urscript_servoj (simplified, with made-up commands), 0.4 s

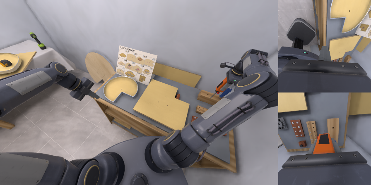R joints 63 29 14 51 -19 84 -101, 324 -691 253, 0 0 -100, 74 -67 0, 42. L joints -11 11 -7 102 7 67 42, 415 147 290, 1 -42 -91, 64 -69 33, 0. Torso joints 552. Base. Head -14 52. Camera 46 -21 739, 60 -15 -79, -24 -97 0
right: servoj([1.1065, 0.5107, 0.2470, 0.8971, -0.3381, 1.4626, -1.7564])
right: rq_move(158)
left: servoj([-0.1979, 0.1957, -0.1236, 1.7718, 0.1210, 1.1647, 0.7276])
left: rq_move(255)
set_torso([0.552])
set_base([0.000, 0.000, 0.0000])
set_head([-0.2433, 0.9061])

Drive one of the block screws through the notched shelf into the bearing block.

right: servoj([1.2639, 0.2574, 0.2324, 1.3608, -0.2482, 1.2308, -1.8375])
right: rq_move(180)
left: servoj([-0.1982, 0.1988, -0.1234, 1.7694, 0.1212, 1.1639, 0.7284])
set_base([0.000, 0.000, 0.0003])
